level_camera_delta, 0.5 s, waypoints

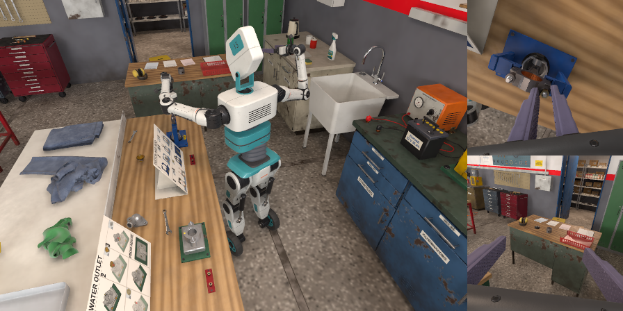R 245 671 2061, -66 19 72, 75 6 66, 128. L -464 1017 1783, 0 100 0, -69 0 72, 20. Base. Camera 1235, -1 62 78, 100 2 0

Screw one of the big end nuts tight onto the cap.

R500500500 L500499500500477500480 B500500500
